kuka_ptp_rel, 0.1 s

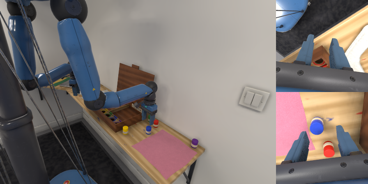R joints 19 4 93 1 -97 -8, 441 -339 92, 1 1 -100, 20 98 1, 58. L joints 11 -15 118 0 -103 -68, 333 265 126, 0 0 -100, 84 55 0, 34. Torso joints 827. Base. Camera -229 -745 627, 74 54 -40, 61 -79 5

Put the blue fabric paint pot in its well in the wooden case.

R: PTP_REL {A1 0.47, A2 0.26, A3 -1.05, A4 0.00, A5 0.79, A6 -0.48}
